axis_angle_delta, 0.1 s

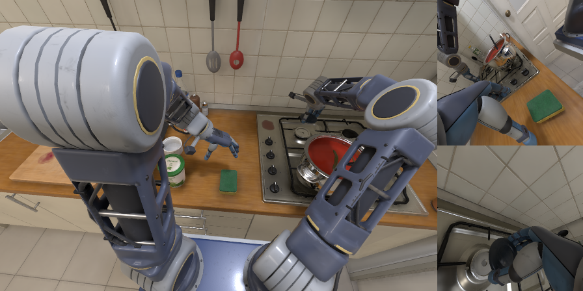R 799 -335 113, 3 2 -100, 76 -64 1, 65, tips 13 1 104, 18 78 105, 3 79 105, -11 75 102. L 517 31 151, -3 0 -100, -23 97 0, 81, tips 13 10 103, 18 -89 104, 3 -89 105, -11 -90 102. Camera 140 6 643, 65 6 -76, 9 -100 0

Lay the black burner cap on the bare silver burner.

right position: 0.0 0.0 0.0; rotation: -0.01 -0.65 -0.76 0.3; gripper: 5.0; thumb: 0.0 2.2 -0.1; index: -0.1 -1.2 0.0; middle: 0.0 -0.7 0.0; ring: 0.0 -0.3 0.0
left position: -1.0 -2.0 -3.8; rotation: 0.00 0.01 -1.00 8.5
